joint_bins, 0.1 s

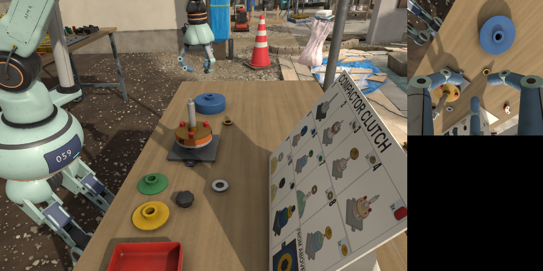R joints -33 24 82 -6 65 9, 452 290 192, 1 1 -100, 90 44 1, 49, tips 0 -32 133, 28 16 133, -28 16 133. Torso joints 216. Base. Camera 838 -500 480, -38 76 -52, 91 41 -6

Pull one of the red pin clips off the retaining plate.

136 125 132 129 127 126 88 128 128 128 128 128 128 128 128 128 128 128 128 128
